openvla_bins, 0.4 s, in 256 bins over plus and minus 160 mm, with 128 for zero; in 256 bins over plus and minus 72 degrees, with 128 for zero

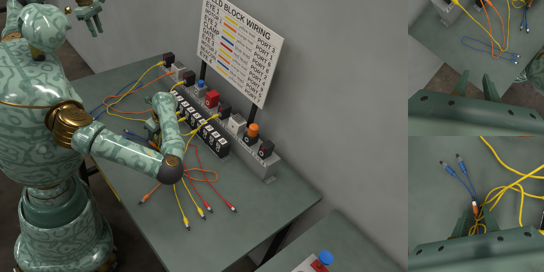R -201 -3 1400, -30 55 78, 59 -54 60, 32. L -467 -455 1518, 20 78 59, -44 61 -66, 32. Base. Camera 1937, 12 -69 -71

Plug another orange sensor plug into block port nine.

127 134 131 128 127 127 74 128 128 128 128 128 128 73 128 128 128
